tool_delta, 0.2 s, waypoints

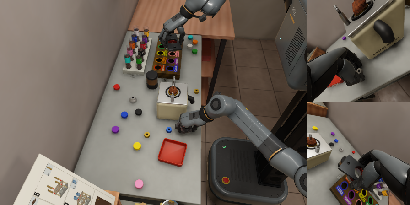R 72 626 887, -1 100 0, -98 -1 -18, 52, tips 17 9 124, 26 78 125, 6 77 125, -14 43 57. L 129 826 548, 1 100 1, 99 0 -11, 26, tips 17 -24 123, 25 -66 124, 6 -66 124, -13 -42 59. Base. Camera 1642, -2 76 65, 100 2 0

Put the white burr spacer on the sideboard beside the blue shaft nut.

R500500499500500500486t502522498i499489499m500490498r500500500 L499500501500500500509t501505500i501492499m500498500r500501506
